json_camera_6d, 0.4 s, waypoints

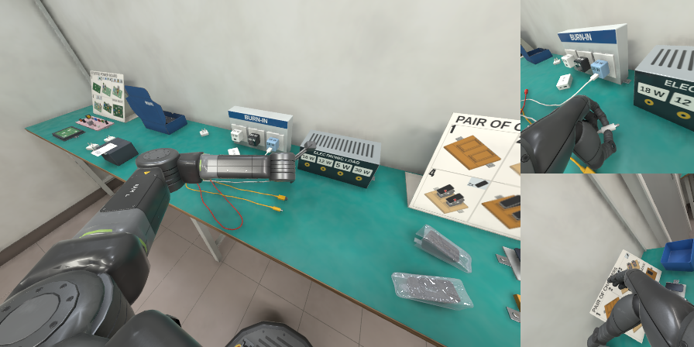R 488 -106 180, 3 -48 87, 99 13 4, 96, tips 15 -12 123, 21 106 124, 4 106 125, -13 107 122, -28 104 102. L 105 15 659, 43 52 74, 45 59 -67, 1, tips 18 -35 106, 19 -56 108, 6 -45 63, -10 -43 56, -22 -41 51. Base. Head 28 37. Camera 505, -6 -73 -68
{"right": {"position": [0.488, -0.106, 0.180], "rotation": [0.138, -0.865, -0.483, 0.990, 0.134, 0.044], "gripper": 0.096, "thumb": [0.015, -0.012, 0.123], "index": [0.021, 0.106, 0.124], "middle": [0.004, 0.106, 0.125], "ring": [-0.013, 0.107, 0.122], "little": [-0.028, 0.104, 0.102]}, "left": {"position": [0.105, 0.015, 0.659], "rotation": [0.783, -0.622, -0.023, 0.447, 0.588, -0.674], "gripper": 0.001, "thumb": [0.018, -0.035, 0.106], "index": [0.019, -0.056, 0.108], "middle": [0.006, -0.045, 0.063], "ring": [-0.010, -0.043, 0.056], "little": [-0.022, -0.041, 0.051]}, "base": [0.000, 0.000, 0.000], "head": [0.495, 0.641]}

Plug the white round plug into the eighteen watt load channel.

{"right": {"position": [0.488, -0.105, 0.180], "rotation": [0.138, -0.865, -0.483, 0.990, 0.133, 0.045], "gripper": 0.096, "thumb": [0.015, -0.012, 0.123], "index": [0.021, 0.106, 0.124], "middle": [0.004, 0.106, 0.125], "ring": [-0.013, 0.107, 0.122], "little": [-0.028, 0.104, 0.102]}, "left": {"position": [0.146, 0.020, 0.656], "rotation": [0.482, -0.842, 0.243, 0.826, 0.345, -0.445], "gripper": 0.000, "thumb": [0.018, -0.040, 0.103], "index": [0.020, -0.051, 0.105], "middle": [0.006, -0.045, 0.063], "ring": [-0.010, -0.043, 0.056], "little": [-0.021, -0.040, 0.052]}, "base": [0.000, 0.000, 0.000], "head": [0.494, 0.641]}
